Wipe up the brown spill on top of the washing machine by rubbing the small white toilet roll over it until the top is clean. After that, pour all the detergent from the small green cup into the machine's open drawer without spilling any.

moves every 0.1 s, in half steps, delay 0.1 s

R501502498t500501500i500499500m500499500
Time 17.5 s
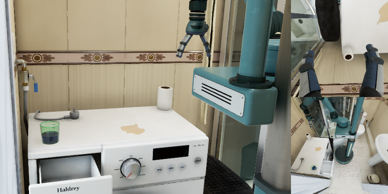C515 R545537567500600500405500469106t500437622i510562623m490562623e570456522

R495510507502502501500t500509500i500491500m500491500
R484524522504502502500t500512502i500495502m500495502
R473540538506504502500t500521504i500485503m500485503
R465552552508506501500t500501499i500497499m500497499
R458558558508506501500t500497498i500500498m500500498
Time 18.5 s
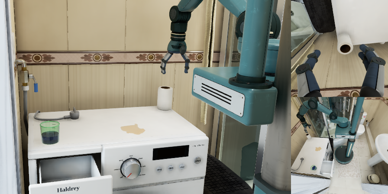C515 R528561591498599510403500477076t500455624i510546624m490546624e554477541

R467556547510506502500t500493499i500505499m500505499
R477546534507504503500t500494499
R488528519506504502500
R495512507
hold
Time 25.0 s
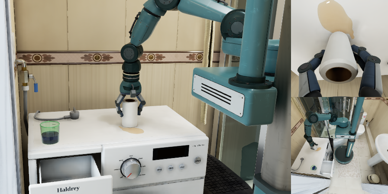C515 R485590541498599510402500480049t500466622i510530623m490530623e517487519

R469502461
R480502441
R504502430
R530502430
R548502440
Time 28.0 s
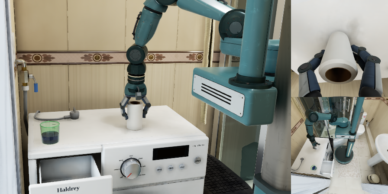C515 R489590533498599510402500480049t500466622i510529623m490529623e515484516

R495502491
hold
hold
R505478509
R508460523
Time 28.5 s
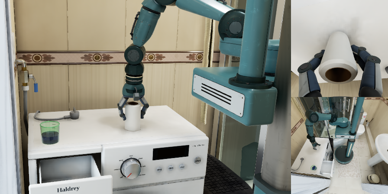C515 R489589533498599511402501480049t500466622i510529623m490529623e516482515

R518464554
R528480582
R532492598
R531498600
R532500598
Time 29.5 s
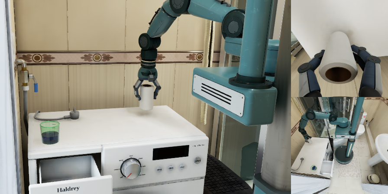C515 R502584578498599510402500480049t500466622i510529623m490529623e531490537

R515534546
R506532518
R501520503
hold
hold
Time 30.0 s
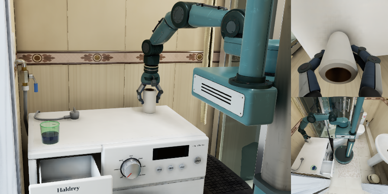C515 R504590586498599510402500480049t500466622i510529623m490529623e533502542

R503502499
hold
hold
hold
Rt500512498i500491499m500491499
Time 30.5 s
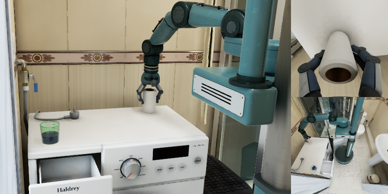C515 R504590586498599510402500480049t500466622i510529623m490529623e533501542

Rt500505500i500496500m500496500
Rt500499500i500501500m500501500
Rt500498500i500502500m500502500
Rt500497500i500503500m500503500
Rt500497500i500503500m500503500
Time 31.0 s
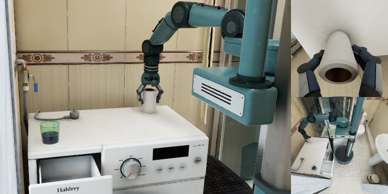C515 R504590586498599510402500480055t500463622i510532623m490532623e533502542

Rt500490500i500512500m500512500
R501500498t500487500i500515500m500515500
Rt500491500
hold
hold
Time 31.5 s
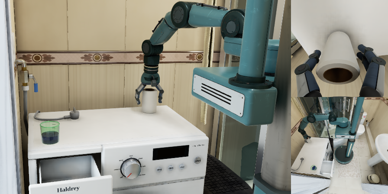C515 R504590586498599510402500480081t500451622i510547623m490547623e533502542

hold
hold
hold
hold
R505490483
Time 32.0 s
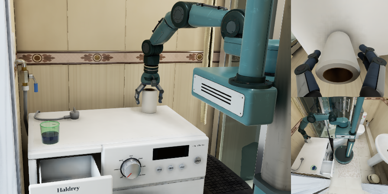C515 R504590586498599510402500480082t500451622i510548623m490547623e533501542

R511474459
R514458436499496502500
R515446419499492502500
R504448410502486505500
R487458403505480509500
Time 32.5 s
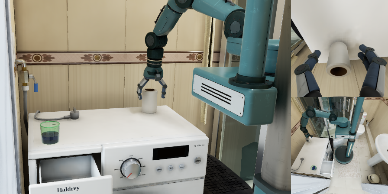C515 R506579570495599511403498475082t500451622i510548623m490547623e535481534

R465472404506478511500
R447486410507476514500
R437496414508474517500
R433500417509472519500
R436500420509474519500
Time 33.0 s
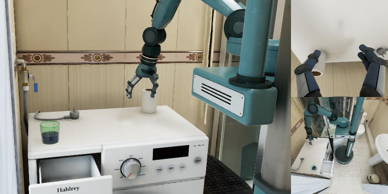C515 R494575548481597516411490455082t500451622i510548623m490547623e532472523

R440500422507474518500
R438500421507474520500
R438500421508474521500
R438500421513474521500
R436500420515474522500
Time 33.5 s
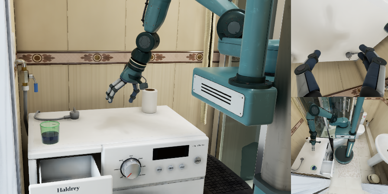C515 R474574525458589516430479432082t500451622i510548623m490547623e519471508

R436500420517474520500
R437500419523478518500
R437500419528482516500
R435504418530486515500
R435510418531488513500
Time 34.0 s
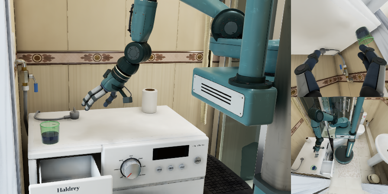C515 R456574504440576525447486416082t500451622i510548623m490547623e505475489

R438518417533492510500
R448522428527494507500
R461520444515496504500
R477512466507500503500
R493506486502500501500
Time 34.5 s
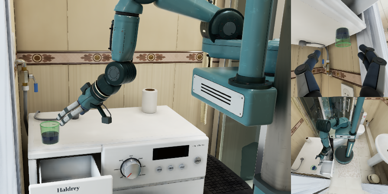C515 R444578487435567536452500412082t500451622i510548623m490547623e495485469

hold
hold
hold
hold
hold
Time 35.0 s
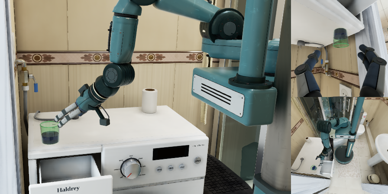C515 R443578487435567535452500412082t500451622i510548623m490547623e495485469

R501502503
hold
hold
hold
R486512507t500507500i500494500m500494500
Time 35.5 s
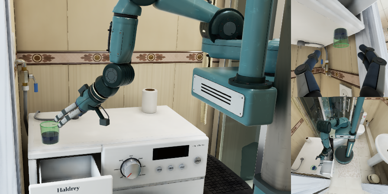C515 R443579487435567535452500412082t500451622i510548623m490547623e494485469

R470524515
R460536522t500505500i500494500
R456542522i500496500m500497500
R455546524
R457546525t500501500
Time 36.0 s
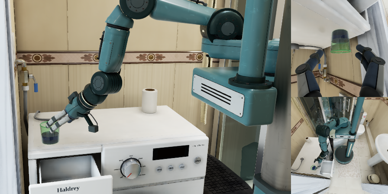C515 R432588492435567536452500412069t500457622i510541623m490541623e490496473

R465538522i500497500m500497500
R474528515t500506500i500494500m500493500
R486516507t500501500i500499500m500498500
R497506503i500502500m500502500
hold
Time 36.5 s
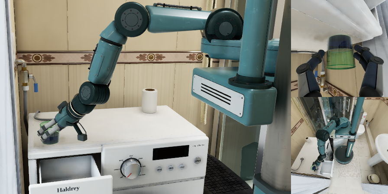C515 R426594496435567536452500412064t500460622i510538623m490538623e489505475

hold
Rt500504500i500495500m500495500
Rt500505500
Ri500495500
Rt500503500i500495500m500495500
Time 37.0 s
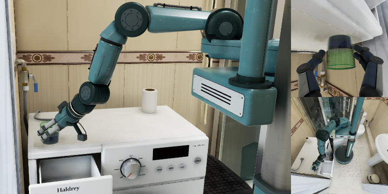C515 R426594496435567535452500412058t500463622i510535623m490535623e489505476

Ri500495500m500495500
Rt500504500i500495500m500495500
Rt500505500i500495500m500495500
Rt500500499i500499500m500499500
Rt500504500i500497500m500497500
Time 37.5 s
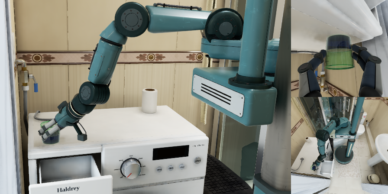C515 R426594496435567535452500412052t500464622i510531623m490531623e489505476

Rt500509499i500493499m500493499
Rt500513499i500491499m500491499
Rt500512498
Rt500513498i500490499m500490499
hold
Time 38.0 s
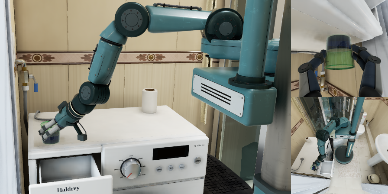C515 R426594496435567535452500412050t500466622i510531623m490530623e489505476

Ri500489498m500490498
R502498501
R503486499
R504470495
R511458479
